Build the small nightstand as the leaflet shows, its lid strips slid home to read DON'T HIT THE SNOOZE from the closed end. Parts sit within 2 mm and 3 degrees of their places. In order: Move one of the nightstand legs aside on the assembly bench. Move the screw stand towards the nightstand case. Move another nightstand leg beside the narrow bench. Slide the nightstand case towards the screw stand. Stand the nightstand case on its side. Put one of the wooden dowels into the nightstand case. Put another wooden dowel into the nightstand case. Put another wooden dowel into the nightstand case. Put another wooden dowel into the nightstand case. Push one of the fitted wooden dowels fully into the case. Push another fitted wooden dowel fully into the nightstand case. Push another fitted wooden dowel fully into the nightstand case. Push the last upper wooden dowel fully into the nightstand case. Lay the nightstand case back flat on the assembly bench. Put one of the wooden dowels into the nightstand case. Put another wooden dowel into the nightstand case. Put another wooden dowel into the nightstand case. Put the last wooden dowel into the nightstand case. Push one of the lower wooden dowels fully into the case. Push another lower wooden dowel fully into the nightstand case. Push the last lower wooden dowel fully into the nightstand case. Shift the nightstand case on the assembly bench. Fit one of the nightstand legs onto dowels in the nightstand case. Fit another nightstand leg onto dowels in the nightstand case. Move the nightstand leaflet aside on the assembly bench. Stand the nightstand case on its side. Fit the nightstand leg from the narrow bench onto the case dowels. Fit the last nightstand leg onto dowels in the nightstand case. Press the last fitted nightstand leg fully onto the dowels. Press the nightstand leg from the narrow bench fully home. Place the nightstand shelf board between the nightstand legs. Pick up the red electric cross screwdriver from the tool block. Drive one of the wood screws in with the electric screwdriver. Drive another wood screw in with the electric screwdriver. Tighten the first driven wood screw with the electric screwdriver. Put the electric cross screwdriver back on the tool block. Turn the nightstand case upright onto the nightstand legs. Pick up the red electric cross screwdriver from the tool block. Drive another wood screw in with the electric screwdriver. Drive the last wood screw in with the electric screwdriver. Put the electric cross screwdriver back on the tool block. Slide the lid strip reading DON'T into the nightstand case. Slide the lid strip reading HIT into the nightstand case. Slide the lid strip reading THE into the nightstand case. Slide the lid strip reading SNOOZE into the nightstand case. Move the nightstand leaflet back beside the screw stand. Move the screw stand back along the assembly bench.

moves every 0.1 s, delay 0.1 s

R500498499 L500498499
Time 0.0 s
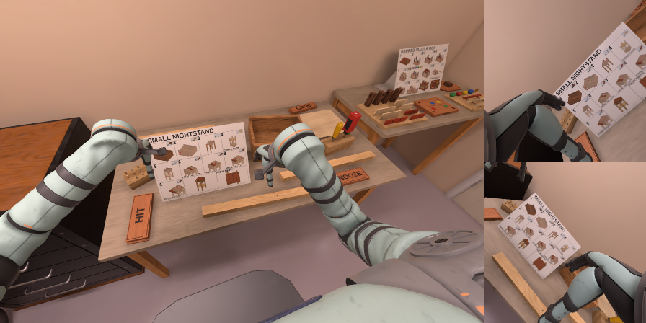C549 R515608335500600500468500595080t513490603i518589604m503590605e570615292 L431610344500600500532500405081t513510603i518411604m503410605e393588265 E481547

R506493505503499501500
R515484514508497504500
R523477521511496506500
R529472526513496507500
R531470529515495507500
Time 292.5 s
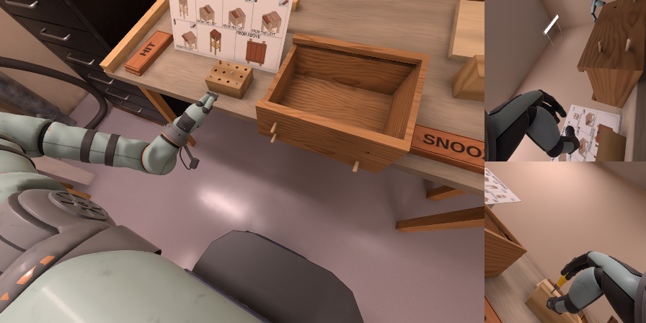C566 R606578293513571569514429569042t513512605i518567606m504567605e602597181 L466592335540538584440580493010t514477591i514445592m505464562e378548290 E527550

L495489542483497507500
L497490539483498507500
L498491536483498507500
L498492534483498507500
L499493532483498507500
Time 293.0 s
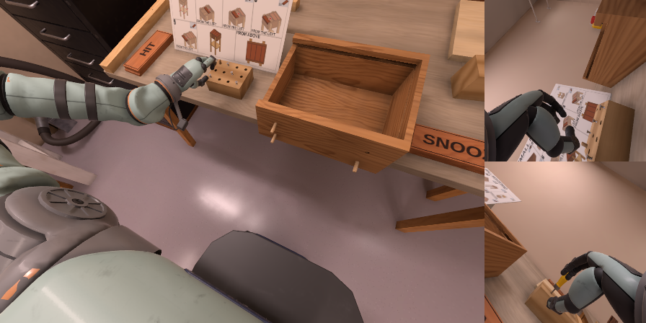C566 R606578293513571569514429569042t513512605i518567606m504567605e602597181 L463590357529567568431564467010t514477591i515445592m505464562e381531292 E527550

L500495528483499507500
L501496523484499507500
L502497519485499506500
L502498517486500505500
L502499515487500505500
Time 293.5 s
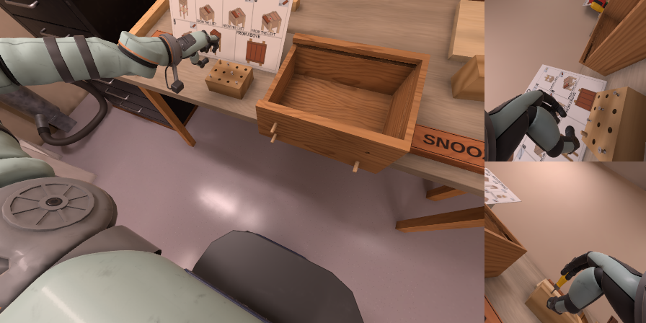C566 R606578293513571569514429569042t513512605i518567606m504567605e602597181 L464589371518589542425540448010t514477591i515445592m505464562e386529298 E527550

L503499514487499506500e522485518
L503500513486499507500
L503500513486499507500
L504502512484500507500
L504504510484500507500
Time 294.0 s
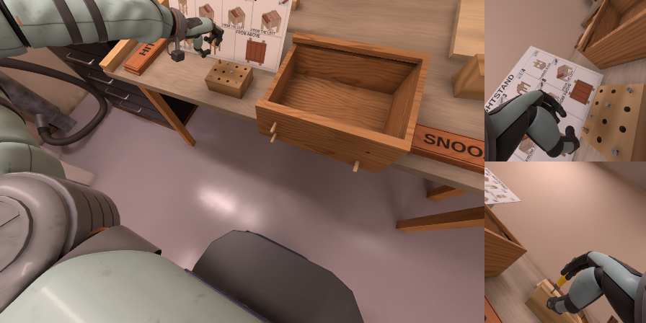C566 R605578293513571569514429569042t513512605i518567606m504567605e602597181 L464591378507598520422518440010t514477591i515445592m505464562e394524305 E527550

L504503507486500505500
L504502504489499504500
L502501501494499502500
hold
hold
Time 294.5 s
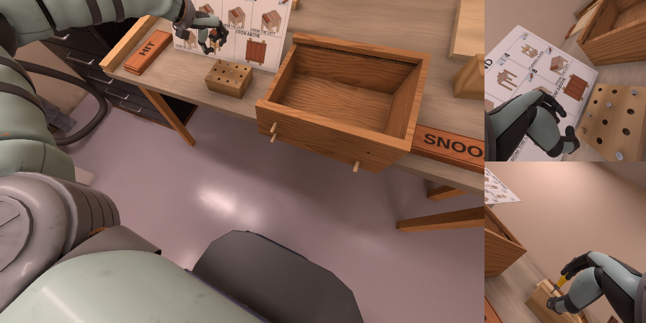C566 R605578293513571569514429569042t513512605i518567606m504567605e602597181 L466593380500600500422500438010t514477591i515445592m505464562e403525312 E527550

hold
hold
hold
L499510499
L499520499
L499520499
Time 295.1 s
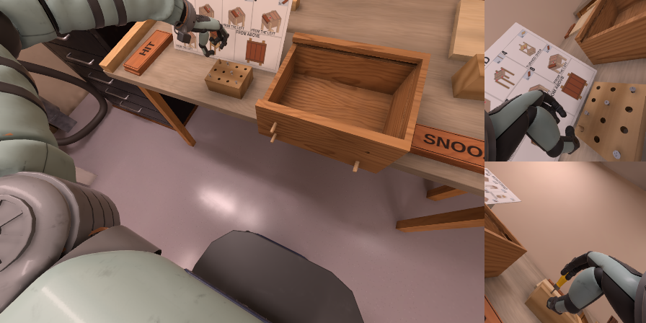C566 R605578293513571569514429569042t513512605i518567606m504567605e602597181 L466596380500600500422500438010t514477591i515445592m505464562e403526313 E527550

L500515499e506506505
L500510498e506502504
L500505498
L500502499
L500500499
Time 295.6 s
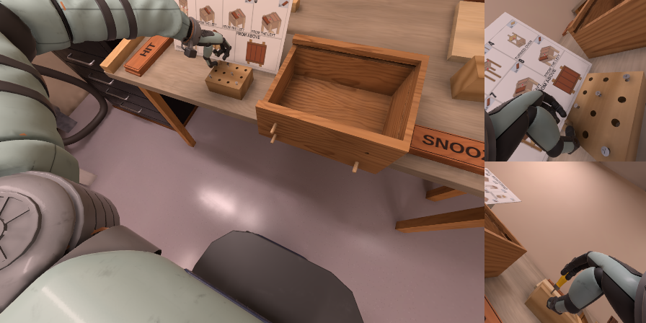C566 R606579293513571569514429569042t513512605i518567606m504567605e601597181 L466604380500600500422500438010t514477591i514445592m505464562e405529315 E527550

hold
L500498499
Lt500497500i500503500
Lt501495500i501505500
Li501506500
Lt500497500i500506500
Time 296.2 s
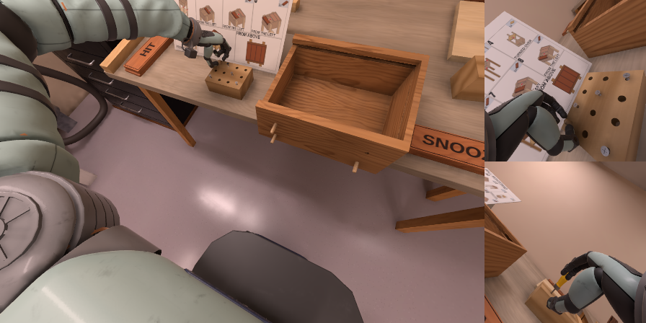C566 R606579293513571569514429569042t513512605i518567606m504567605e601597181 L466604380500600500422500438006t515474591i515448592m505464562e405529315 E527550

Li501506500
Lt500499500i501506500
Lt500498500i501506499
Lt500500499i500501499
Lt500499498i500501498m500500498
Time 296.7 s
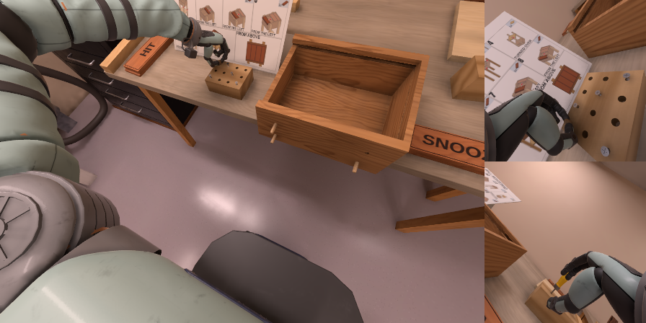C566 R606579293513571569514429569042t513512605i518567606m504567605e601597181 L466604380500600500422501438000t515472591i516455593m505464562e405529315 E527550

hold
Lt500497499i500503499m500500498
Lm500500498
hold
L500497499
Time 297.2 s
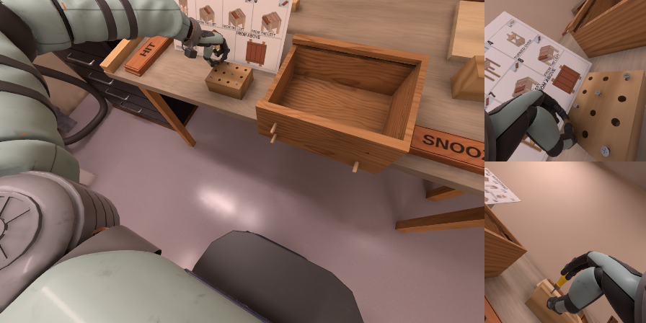C566 R606579293513571569514429569042t513512605i518567606m504567605e601597181 L466604380500600500422500438000t514472590i516455592m506463559e405529314 E527550

L500493499
L500489499
L500487498
L499487498
L499487499
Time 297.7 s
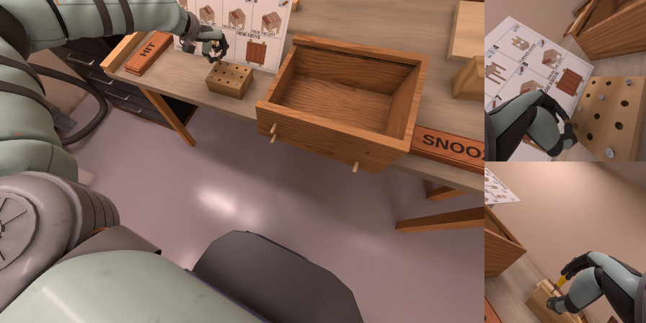C566 R606578293513571569514429569042t513512605i518567606m504567605e601597181 L466600380500600501422501438000t514472590i516455592m506463559e405528314 E527550

L500488499
L500492499
hold
hold
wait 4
L511488500504500496500
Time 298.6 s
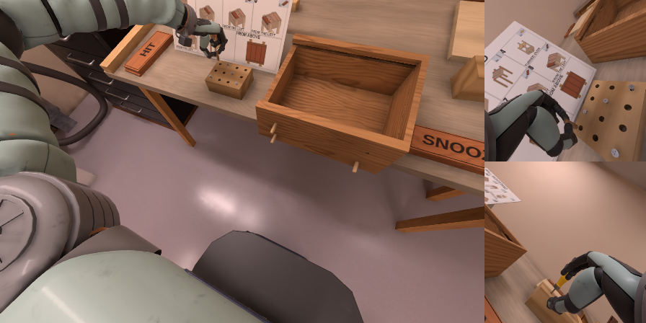C566 R606579293513571569514429569042t513512605i518567606m504567605e601597181 L466597380500600500422501438000t514472590i516455592m506463559e404527313 E527550

L522477500508501492500
L528469499511501490500
L532466497513500488500
L534465493514499488500
L534465489514500488500
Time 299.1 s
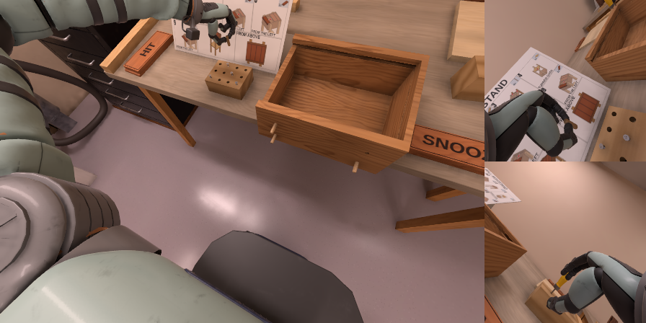C566 R606578293513571569514429569042t513512605i518567606m504567605e601597181 L478585381515598516423521440000t514472590i516455592m506463559e403524312 E527550

L534466484513501488500
L533467482513500489500
L532467480514499489500
L531467476514499488500
L531469472515499488500
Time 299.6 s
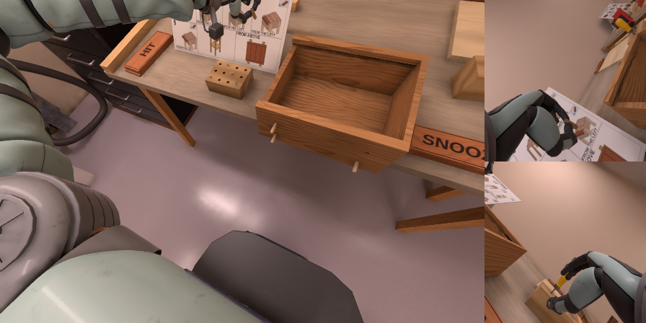C566 R606579293513571569514429569042t513512605i518567606m504567605e601597181 L497567373534586539431551449000t514472590i516455592m506463559e401526311 E527550

L531470470515498489500
L531473467514498490500
L530476464514498491500
L529479461514498491500e523518515
L527482458514498492500e530519516
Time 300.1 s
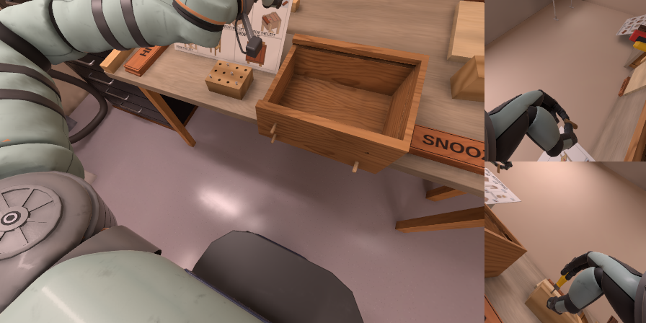C566 R606579293513571569514429569042t513512605i518567606m504567605e601597181 L515551357547564560444575464000t514472590i516455592m506463559e406536316 E527550

L527486455513498493500e536523517
L526490454513498493500e540527516
L524494453514498494500e545531512
L522500452514498495500e548535507
L520506451513498495500e550537502
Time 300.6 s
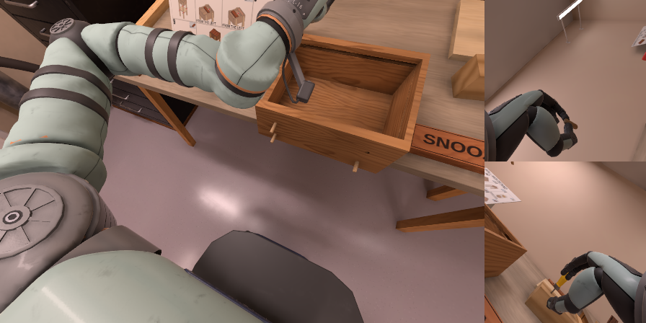C566 R605578293513571569514429569042t513512605i518567606m504567605e601597181 L529544333552540576456588483000t514472590i516455592m506463559e426548324 E527550

L518511451512498496500e549537497
L516517453512498497500e544535492
L513523455512499498500e539532488
L511529458512499499500e532530485
L509534462511499500500e526528483
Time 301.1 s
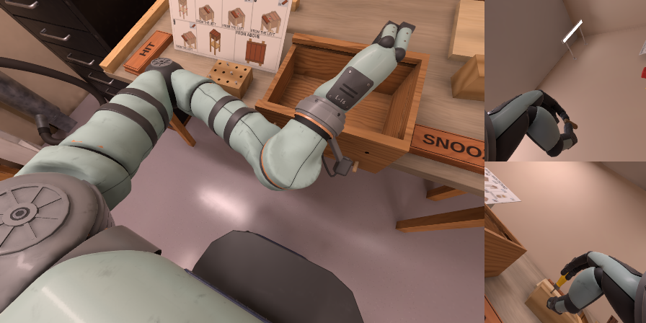C566 R605578293513571569514429569042t513512605i518567606m504567605e601597181 L539552305551516585463593505000t514472590i516455592m506463559e455571319 E527550

L506538465510499501500e520526483
L504542468508500501500e515525483
L503544473508500501500e511524483
L502545476507500502500e507523482
L500547479506501502500e503523482
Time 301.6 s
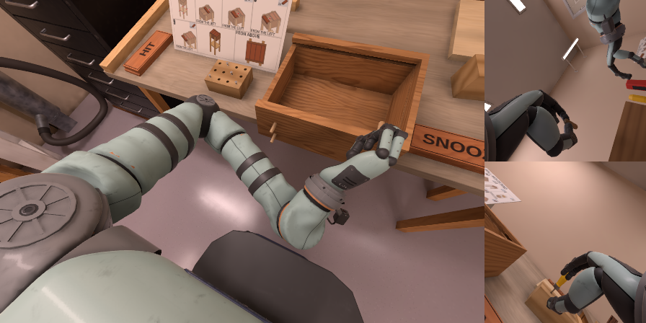C566 R605578293513571569514429569042t513512605i518567606m504567605e601597181 L542573289549502587462590520000t514472590i516455592m506463559e463583311 E527550

L499547482506501503500e500521483
L501538493505500503500e500515488
L504526505503500502500e499506495
L505513511e499500501
L505503511
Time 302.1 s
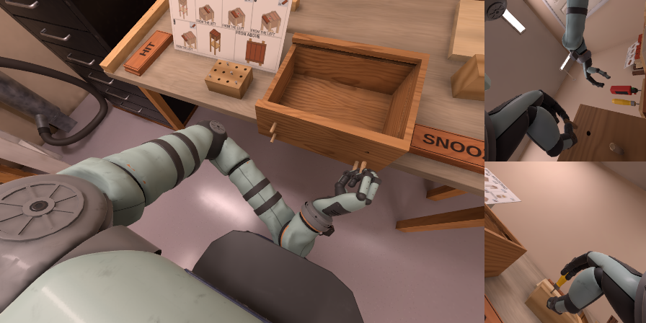C566 R605578293513571569514429569042t513512605i518567606m504567605e601597181 L544595283550495587459586529000t514472590i516455592m506463559e464592304 E527550

L503499507
hold
hold
hold
L500498500
L500497501
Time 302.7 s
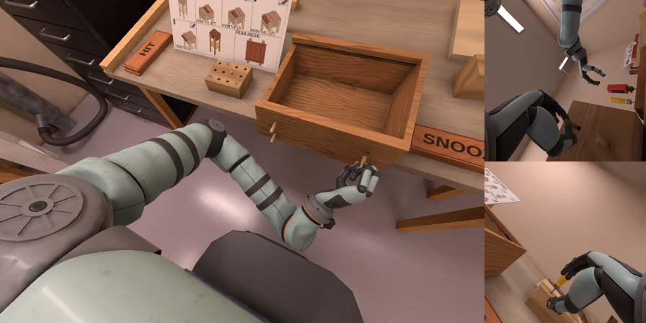C566 R605578293513571569514429569042t513512605i518567606m504567605e601597181 L545596286550495586458586529000t514472590i516455592m506463559e464591304 E527550

L500497501
L500497500
hold
hold
hold
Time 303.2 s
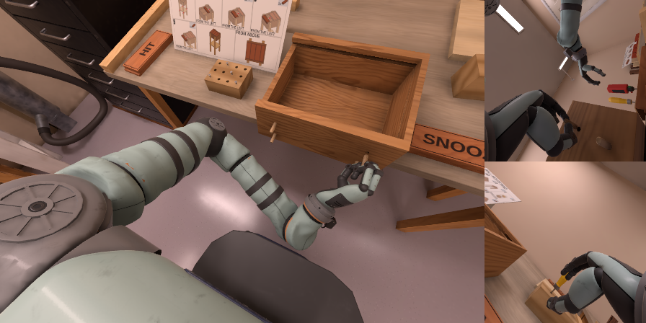C566 R605578293513571569514429569042t513512605i518567606m504567605e601597181 L546595286550495586458586529000t514472590i516455592m506464559e464591305 E527550

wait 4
L500499502
L500499504
L501498505
L501498504500501500500
L500499502
hold
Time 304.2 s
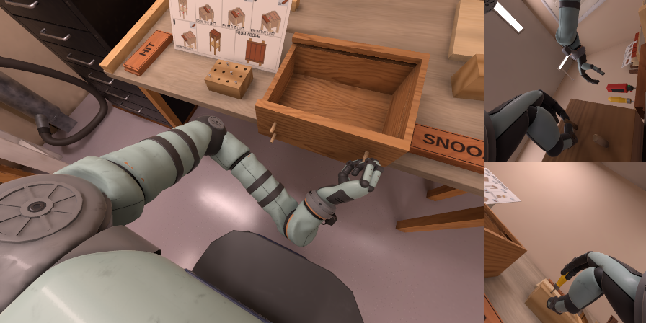C566 R605578293513571569514429569042t513512605i518567606m504567605e601597181 L547595288550495586458586529000t514472590i516455592m506463559e464590305 E527550

L499498500
hold
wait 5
L500498501t502495498i501505497m500500499
L500498502t502492497i501507496m500500498
L500499503t502490496i502509495m500500497
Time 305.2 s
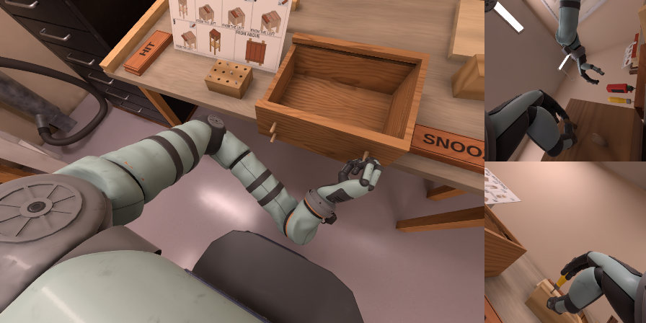C566 R605578293513571569514429569042t513512605i518567606m504567605e601597181 L547595289551495586458586529000t514472590i516456592m506463559e464590306 E527550

L501499503
Lm500500497
hold
hold
Lm500499499
hold
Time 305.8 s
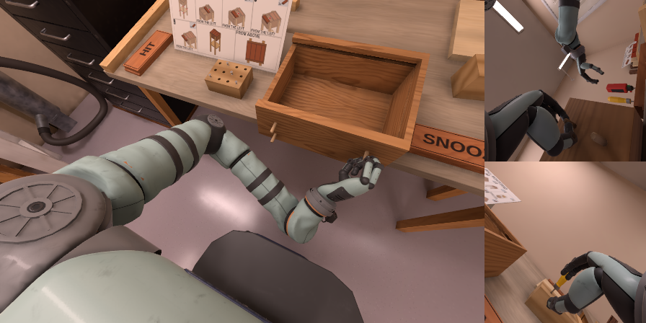C566 R606578293513571569514429569042t513512605i518567606m504567605e601597181 L547595290551495586458586529000t515472590i516456592m506463554e464590306 E527550

hold
hold
hold
L499499500
hold
hold
hold
L499498500
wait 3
Lt501492497i501507496m500500499
Lt500497499i500502499m500500499
Lt500501500i500499500m500500501
L499499500t500502500m500500501
Lt500502500i500498500
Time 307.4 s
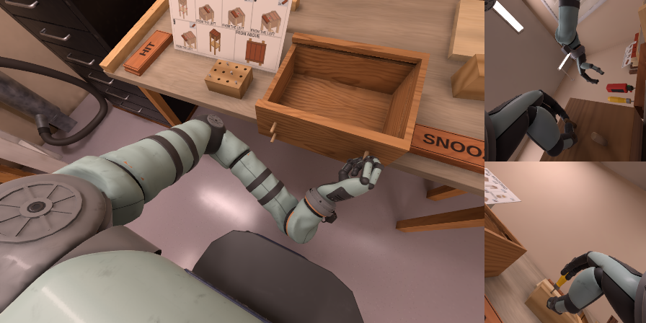C566 R605578293513571569514429569042t513512605i518567606m504567605e601597181 L547595290551495586458586529002t515473590i516454592m506462554e464590306 E527550

Lt500503500i500498500
Lt500505500i499493499m500500501
Lt500505500i499490499m500501504
Lt500502500i499492500m500500505
Lm500500505
Lt500499500m500500505
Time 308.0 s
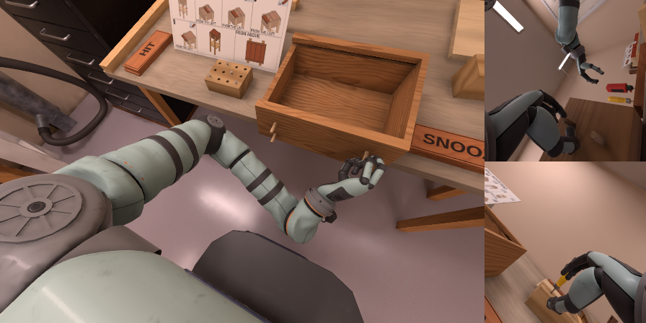C566 R605578293513571569514429569042t513512605i518567606m504567605e601597181 L547595290551495586458586529011t515478590i515445592m506463558e464590306 E527550

hold
L499498499
L497498495
L495498491
L493498487
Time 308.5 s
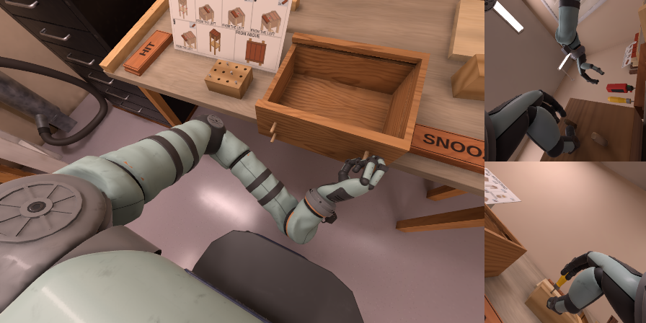C566 R605578293513571569514429569042t513512605i518567606m504567605e601597181 L547595288551496586458586529011t515477590i514444592m506463562e463591305 E527550

L492499486
L494499490
hold
hold
hold
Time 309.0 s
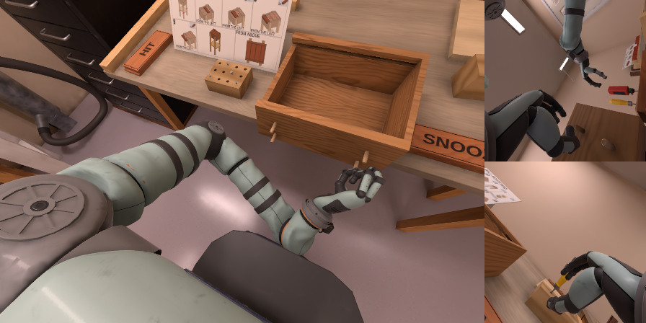C566 R605578293513571569514429569042t513512605i518567606m504567605e601597181 L544595284551495586458586529011t515477590i514444592m506463562e463593304 E527550

hold
hold
L498499500
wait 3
Lt503499501i500497501m499500501
Lt521488502i499486507m499501513
Lt536473496i501458504m498476538
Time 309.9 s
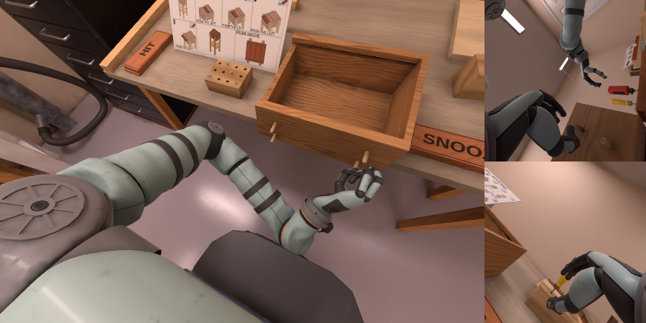C566 R605578293513571569514429569042t513512605i518567606m504567605e601597181 L544595284551495586458586529011t517476591i514442593m505463563e463593304 E527550

Lt536459484i503449494m498432537
Lt518453474i508455483m499415511
Lt499460473i508476485m500436488
Lt491475483
Lt493490493i501501501m501493495
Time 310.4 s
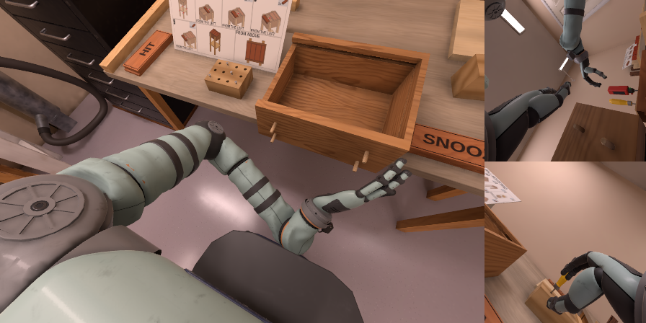C566 R605578293513571569514429569042t513512605i518567606m504567605e601597181 L544595284551495586458586529027t555420566i521382584m503379594e463593304 E527550

Lt496504504i495519516m500516509
Lt494518511i491546524m500556513
Lt486530510i494567518m501580485
Lt475537502i498558506m502564463
Lt476530495m502530464
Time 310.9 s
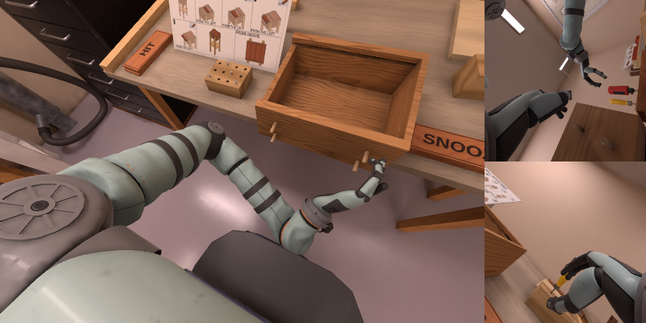C566 R605578293513571569514429569042t513512605i518567606m504567605e601597181 L544595284551495586458586529000t539436574i514436608m503448593e463593304 E527550

Lt484519495
Lt491510497i500505498m500502494
Lt497503499i500504499m500500495
R495494506499501500500t500499500i500501500m499501500 Lt498502498
R488488516495503501500 L498499498502502499500i500501500
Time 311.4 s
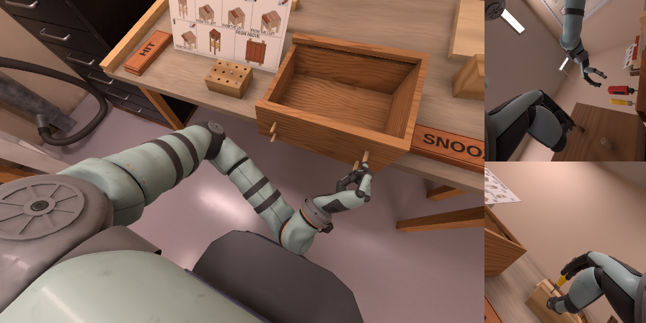C566 R605578294513571569515430569042t513512605i518567606m504567605e601597181 L544595284551495586458586529000t519462569i514459605m505463563e463593304 E527550

R481484527492504503500 L497500497503503498500t499501499
R476482536490505504500 L496500497503504498500
R474483539489506504500 L496500496504504498500
R473487540488506503500 L495500496505505497500
R473492541488506503500 L495501495505505497500
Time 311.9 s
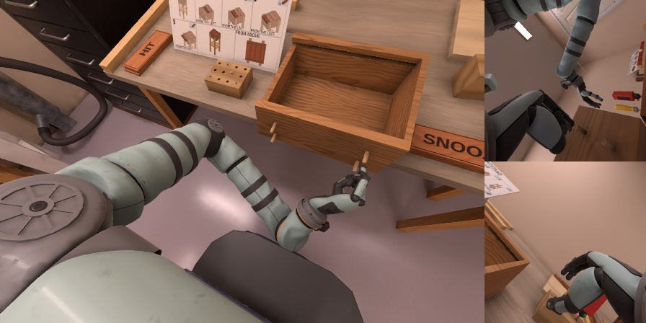C566 R594571311514582555525443578044t513511605i518567606m503568605e603595210 L543596282556488582463585537000t518463568i514460605m505463562e463592304 E527550

R473497541488506504500 L496501495505505497500e502494504
R473502541488506504500 L496501496505505498500
R473507540488506503500 L496500496504505498500
R474513539489506503500 L497500497504504498500
R476518537490506504500 L498500499504503498500
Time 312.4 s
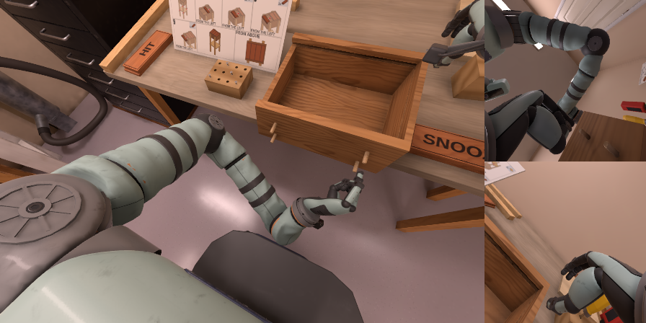C566 R579574335513594531539467586044t513511605i518567606m503568605e588585247 L541597279563478575472583548000t518463568i514460605m505463562e463589306 E527550

R483525530492505503500 L500499502
R494532518 L502499505501501499500
R502531508 L503498505
R505523504 L503498504
R503513502 L502498503
